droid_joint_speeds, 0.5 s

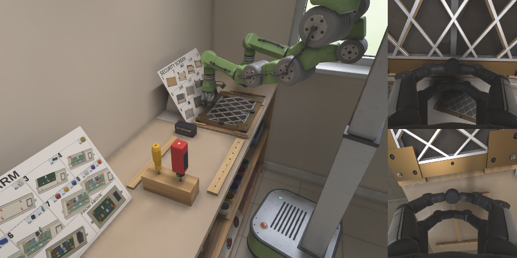R joints 1 -18 80 37 43 -123 37, 500 -202 70, 0 0 -100, 100 9 0, 19, tips 19 -17 130, 18 18 131, -18 5 129, -18 -5 130. L joints -16 23 32 38 142 115 79, 591 52 28, 0 0 -100, -20 98 0, 20, tips 19 18 130, 18 -18 130, -18 -5 130, -18 5 130. Torso joints 790. Base. Camera -84 1040 676, 52 -65 -56, -79 -61 -3

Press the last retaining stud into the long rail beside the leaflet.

[0.00, -0.04, 0.02, 0.02, 0.00, 0.00, 0.00, 0.96, 0.000, 0.000, 0.000, 0.002, 0.000, -0.001, 0.000, 0.000, 0.000, 0.000, 0.000, 0.000, 0.00, -0.06, 0.09, 0.04, -0.05, 0.10, -0.05, 0.83, 0.002, 0.039, 0.019, -0.002, -0.054, 0.032, 0.000, -0.047, 0.035, 0.000, 0.047, 0.036, 0.001, 0.000, 0.000, 0.000]
